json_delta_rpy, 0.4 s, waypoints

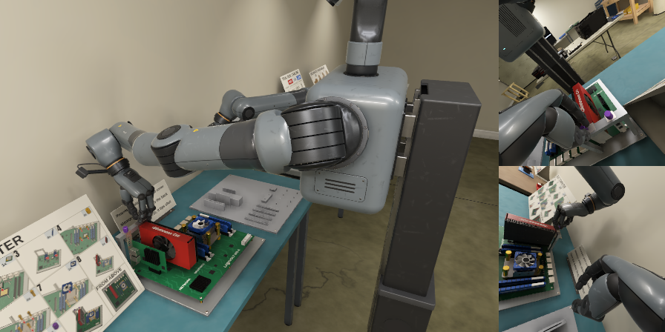R 534 -186 209, 0 0 -100, 74 67 0, 7, tips 16 30 124, 25 63 125, 6 44 74, -13 40 67. L 592 108 151, 0 0 -100, 100 3 0, 3, tips 17 -36 124, 24 -56 125, 6 -55 124, -14 -43 57. Base. Camera -33 741 702, 37 -83 -43, -91 -41 0

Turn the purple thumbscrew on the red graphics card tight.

{"right": {"position": {"x": -0.9, "y": 0.5, "z": 0.4}, "thumb": {"thumb_x": 0.1, "thumb_y": -0.2, "thumb_z": 0.0}, "index": {"index_x": -0.4, "index_y": -0.8, "index_z": 0.0}, "middle": {"middle_x": 0.0, "middle_y": 0.0, "middle_z": 0.1}, "ring": {"ring_x": -0.1, "ring_y": 0.2, "ring_z": -0.5}}, "left": {"position": {"x": -0.7, "y": 1.0, "z": 1.9}, "rotation": {"roll": -0.1, "pitch": -0.3, "yaw": 4.1}, "grip": 0.08, "thumb": {"thumb_x": -0.1, "thumb_y": 2.5, "thumb_z": 0.2}, "index": {"index_x": 0.1, "index_y": -3.0, "index_z": 0.2}, "middle": {"middle_x": 0.0, "middle_y": -2.9, "middle_z": 0.4}, "ring": {"ring_x": 0.0, "ring_y": 1.1, "ring_z": 0.5}}}
